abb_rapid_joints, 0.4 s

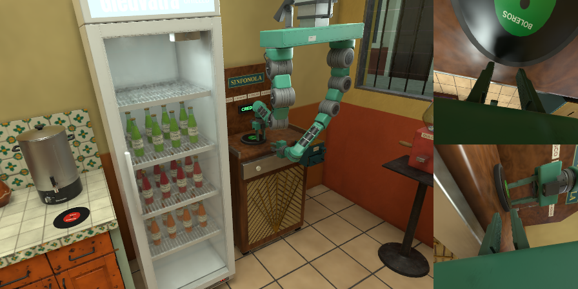R joints -95 -8 24 42 62 112 -3, 208 116 964, 99 -1 -10, 10 -1 99, 19. L joints -19 -25 34 84 141 118 159, 334 113 965, -7 0 -100, -1 -100 0, 44. Torso joints 546. Base. Camera -1188 1220 1760, 82 -40 -40, -46 -88 -7
T_ROB_R: MoveAbsJ [-95.1,-7.9,23.9,41.5,61.7,111.9,-3.3], vmax, fine, tool0;
T_ROB_R: g_MoveTo 19.1;
T_ROB_L: MoveAbsJ [-19.4,-25.1,34.0,83.6,141.2,118.2,159.0], vmax, fine, tool0;
T_ROB_L: g_MoveTo 44.0;
Set_torso [546.1];
Set_base [0.0,0.0,0.0];

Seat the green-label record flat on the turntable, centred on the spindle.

T_ROB_R: MoveAbsJ [-97.0,-12.6,26.7,48.7,60.6,115.4,-10.1], vmax, fine, tool0;
T_ROB_R: g_MoveTo 59.7;
T_ROB_L: MoveAbsJ [-19.9,-30.9,42.5,91.9,134.7,125.9,154.6], vmax, fine, tool0;
Set_torso [549.7];
